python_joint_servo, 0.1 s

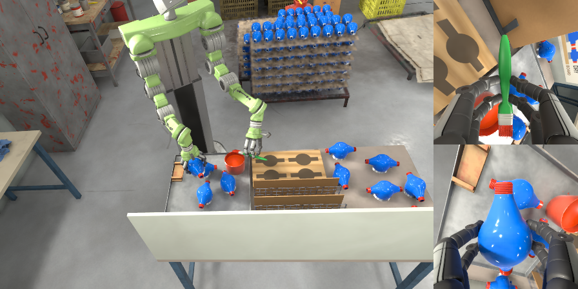R joints 2 -5 53 68 126 147 33, 521 -187 163, 5 9 -99, 3 100 9, 69, tips 19 -43 146, 18 42 146, -18 42 146, -18 -44 146. L joints 1 -10 75 35 53 -90 141, 632 97 183, 41 -42 -81, 32 -77 56, 12, tips 18 12 146, 18 -16 146, -18 -11 146, -18 10 145. Torso joints 722. Base. Camera 1538 -411 1396, -65 23 -73, 45 88 -12
right.servo_j([0.027, -0.092, 0.930, 1.180, 2.199, 2.568, 0.581])
right.gripper.move(0.069)
right.move_thumb(0.019, -0.043, 0.146)
right.move_index(0.018, 0.042, 0.146)
right.move_middle(-0.018, 0.042, 0.146)
right.move_ring(-0.018, -0.044, 0.146)
left.servo_j([0.013, -0.167, 1.316, 0.609, 0.924, -1.576, 2.466])
left.gripper.move(0.012)
left.move_thumb(0.018, 0.012, 0.146)
left.move_index(0.018, -0.016, 0.146)
left.move_middle(-0.018, -0.011, 0.146)
left.move_ring(-0.018, 0.010, 0.145)
torso.move(0.722)
base.move(0.000, 0.000, 0.000)

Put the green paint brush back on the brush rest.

right.servo_j([0.100, 0.049, 0.844, 1.088, 2.218, 2.502, 0.694])
right.gripper.move(0.054)
right.move_thumb(0.019, -0.009, 0.138)
right.move_index(0.023, -0.010, 0.125)
right.move_middle(-0.013, -0.010, 0.126)
right.move_ring(-0.013, 0.010, 0.126)
left.servo_j([0.014, -0.170, 1.319, 0.611, 0.925, -1.578, 2.466])
left.gripper.move(0.000)
left.move_thumb(0.018, -0.020, 0.125)
left.move_index(0.018, 0.029, 0.115)
left.move_middle(-0.018, 0.033, 0.111)
left.move_ring(-0.018, -0.032, 0.114)
